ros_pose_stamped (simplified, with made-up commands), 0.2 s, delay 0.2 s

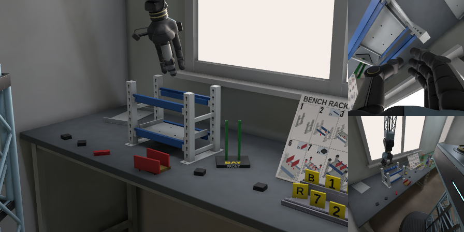R 594 -436 258, 22 -18 -96, 97 16 19, 12, tips 0 -18 175, 30 19 177, 0 17 178, -30 17 177. Camera -1200 -755 604, 95 17 -27, 17 -99 -1
pose: {position: {x: 0.5939, y: -0.4365, z: 0.2579}, orientation: {x: 0.647, y: 0.749, z: 0.003, w: 0.146}}
gripper: {position: 0.0116}
thumb: {thumb_x: 0.0000, thumb_y: -0.0183, thumb_z: 0.1751}
index: {index_x: 0.0303, index_y: 0.0186, index_z: 0.1775}
middle: {middle_x: 0.0000, middle_y: 0.0166, middle_z: 0.1777}
ring: {ring_x: -0.0303, ring_y: 0.0174, ring_z: 0.1775}

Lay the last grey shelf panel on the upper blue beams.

pose: {position: {x: 0.6247, y: -0.3933, z: 0.2693}, orientation: {x: 0.452, y: 0.833, z: -0.038, w: 0.317}}
gripper: {position: 0.0146}
thumb: {thumb_x: 0.0000, thumb_y: -0.0199, thumb_z: 0.1760}
index: {index_x: 0.0303, index_y: 0.0176, index_z: 0.1780}
middle: {middle_x: 0.0000, middle_y: 0.0176, middle_z: 0.1782}
ring: {ring_x: -0.0303, ring_y: 0.0175, ring_z: 0.1777}
